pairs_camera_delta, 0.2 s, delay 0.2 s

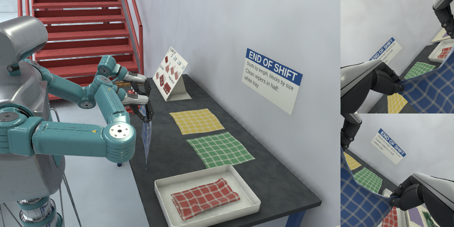R -93 21 1068, 31 80 51, 94 -33 -6, 0, tips 16 38 125, 23 50 126, 4 47 126. L -115 -79 1243, 32 80 50, -94 33 7, 0, tips 15 -41 125, 20 -53 126, 3 -47 125. Base. Camera 834, 2 -87 -49

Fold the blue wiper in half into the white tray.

R: position x=-39 y=-20 z=+4 rotation rx=-0.4 ry=+10.4 rz=+7.2 thumb thumb_x=+1 thumb_y=+18 thumb_z=-7 index index_x=-3 index_y=-12 index_z=-5 middle middle_x=+0 middle_y=-6 middle_z=-4 | L: position x=+4 y=-22 z=+6 rotation rx=-0.3 ry=+9.8 rz=+7.0 thumb thumb_x=+2 thumb_y=-19 thumb_z=-7 index index_x=-1 index_y=+15 index_z=-6 middle middle_x=+1 middle_y=+5 middle_z=-3
